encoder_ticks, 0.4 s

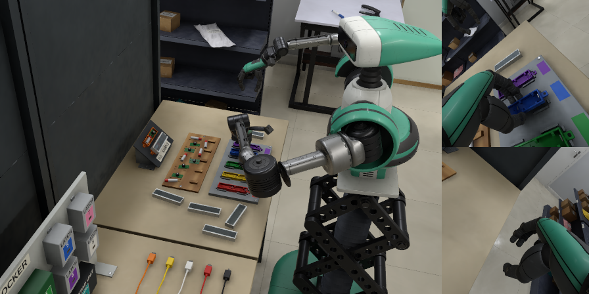R joints 63 96 -64 116 73 -48 28, 460 -409 956, 0 0 -100, 100 0 0, 40, tips 15 20 125, 24 75 126, 7 75 125, -10 41 66, -21 39 60. L joints 77 31 -88 103 86 -50 -21, 407 -64 878, -1 -3 -100, -4 100 -3, 21, tips 15 -27 124, 24 -63 126, 7 -64 125, -10 -43 55, -22 -42 50. Torso joints 265. Base. Camera 194 1429 1946, 16 -80 -57, -97 -24 6
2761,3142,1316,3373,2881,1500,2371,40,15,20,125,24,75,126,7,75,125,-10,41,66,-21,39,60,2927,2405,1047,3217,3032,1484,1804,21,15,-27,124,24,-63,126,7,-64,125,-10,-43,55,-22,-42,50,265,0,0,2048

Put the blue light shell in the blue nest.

2761,3142,1316,3373,2881,1500,2371,40,15,20,125,24,74,126,7,74,126,-10,41,66,-21,39,60,2918,2405,1040,3214,3017,1492,1802,7,16,-38,122,23,-57,124,6,-60,124,-10,-43,55,-21,-41,51,265,0,0,2048
